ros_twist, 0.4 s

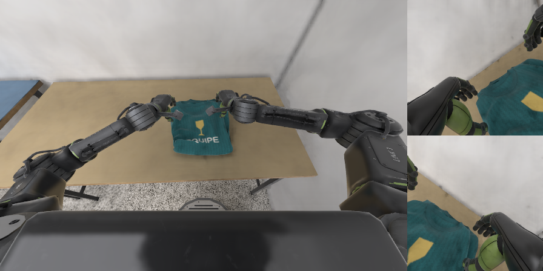R 529 -73 176, 31 13 -94, 94 12 33, 61, tips 14 9 125, 21 85 125, 4 85 125, -13 85 122, -27 87 109. L 508 141 172, 31 -11 -94, -95 4 -32, 61, tips 15 -9 125, 21 -85 126, 4 -85 126, -13 -85 122, -28 -87 109. Base. Head 0 57. Camera 93 1 627, 54 0 -84, 0 -100 0

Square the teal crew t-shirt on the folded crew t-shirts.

right_twist: {linear: {x: 0.087, y: 0.013, z: -0.010}, angular: {x: 0.02, y: 0.26, z: -0.04}}
right_gripper: {position: 0.061}
right_thumb: {thumb_x: 0.000, thumb_y: 0.000, thumb_z: 0.000}
right_index: {index_x: 0.000, index_y: 0.000, index_z: 0.000}
right_middle: {middle_x: 0.000, middle_y: 0.000, middle_z: 0.000}
right_ring: {ring_x: 0.000, ring_y: 0.000, ring_z: 0.000}
right_little: {little_x: 0.000, little_y: 0.000, little_z: 0.000}
left_twist: {linear: {x: 0.078, y: 0.014, z: -0.012}, angular: {x: -0.04, y: 0.26, z: 0.06}}
left_gripper: {position: 0.061}
left_thumb: {thumb_x: 0.000, thumb_y: 0.000, thumb_z: 0.000}
left_index: {index_x: 0.000, index_y: 0.000, index_z: 0.000}
left_middle: {middle_x: 0.000, middle_y: 0.000, middle_z: 0.000}
left_ring: {ring_x: 0.000, ring_y: 0.000, ring_z: 0.000}
left_little: {little_x: 0.000, little_y: 0.000, little_z: 0.000}
cmd_vel: {linear: {x: 0.000, y: 0.000}, angular: {z: 0.000}}
head: {pan: 0.00, tilt: 0.00}
